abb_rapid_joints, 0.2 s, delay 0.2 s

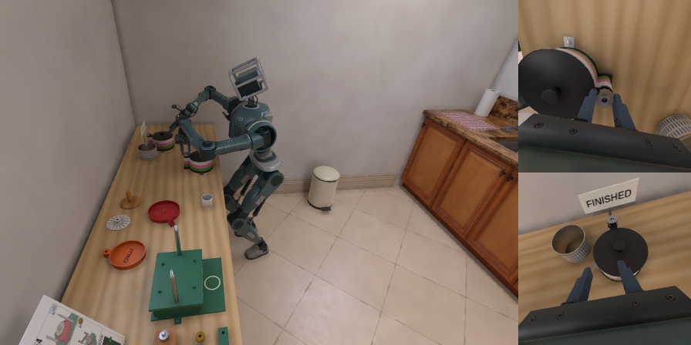R joints 106 76 -107 132 -131 72 76, 471 -322 949, 68 -16 -71, -22 -98 0, 46. L joints 84 7 -80 89 -96 99 150, 426 -45 904, 0 -1 -100, 93 -36 1, 29. Torso joints 319. Base. Camera 649 1483 1769, -36 -76 -55, -92 39 7
T_ROB_R: MoveAbsJ [106.2,75.8,-107.0,131.9,-131.0,72.4,76.3], vmax, fine, tool0;
T_ROB_R: g_MoveTo 46.2;
T_ROB_L: MoveAbsJ [84.5,6.9,-80.2,88.7,-95.9,98.5,150.0], vmax, fine, tool0;
T_ROB_L: g_MoveTo 29.0;
Set_torso [319.4];
Set_base [0.0,0.0,0.0];

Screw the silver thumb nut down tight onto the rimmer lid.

T_ROB_R: MoveAbsJ [106.2,75.8,-106.9,131.8,-130.9,72.4,76.3], vmax, fine, tool0;
T_ROB_L: MoveAbsJ [85.1,7.0,-81.3,88.6,-95.0,97.5,116.1], vmax, fine, tool0;
T_ROB_L: g_MoveTo 0.0;
